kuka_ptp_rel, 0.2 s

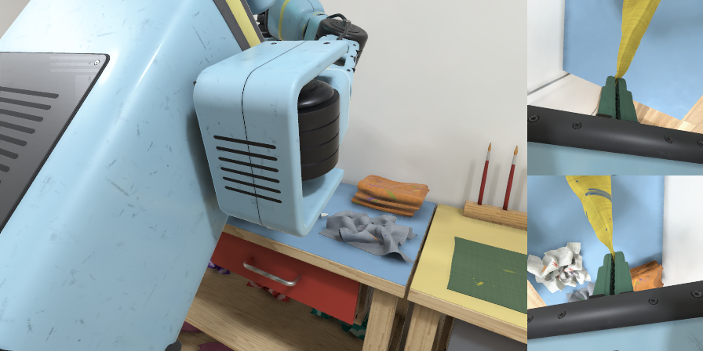R joints 147 -7 -69 55 82 -108 -30, 575 57 1111, 32 1 -95, 95 1 32, 3. L joints 140 42 -63 84 86 -115 -48, 577 291 1112, 31 0 -95, -95 -1 -31, 2. Torso joints 293. Base. Camera -258 -407 1058, 85 48 -23, 51 -86 9

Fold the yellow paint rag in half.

R: PTP_REL {A1 -0.04, A2 0.21, A3 0.05, A4 0.32, A5 0.04, A6 -0.04, A7 0.12}
R: GRIP(5.8)
L: PTP_REL {A1 0.06, A2 -0.10, A3 -0.01, A4 0.04, A5 0.01, A6 -0.06, A7 0.13}
L: GRIP(0.0)
SET_base({forward -7.9, left 34.8, turn_left 0.00})
